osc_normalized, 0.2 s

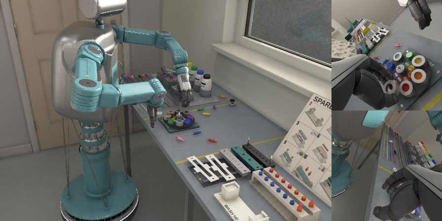R 340 -267 72, 0 0 -100, 0 100 0, 42, tips 15 18 124, 24 75 125, 7 75 125. L 482 -91 83, -1 1 -100, -33 95 1, 29, tips 15 -23 124, 24 -66 125, 6 -68 125. Base. Camera 388 -1457 725, 1 89 -45, 100 0 1

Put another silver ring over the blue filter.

[0.000, 0.000, 0.000, 0.000, 0.000, 0.000, 0.13, 0.000, 0.000, 0.000, 0.000, 0.000, 0.000, 0.000, 0.000, 0.000, 0.056, -0.294, -0.007, -0.010, 0.001, -0.022, 0.71, 0.000, 0.000, 0.000, 0.000, 0.000, 0.000, 0.000, 0.000, 0.000, 0.000, 0.000, 0.000]
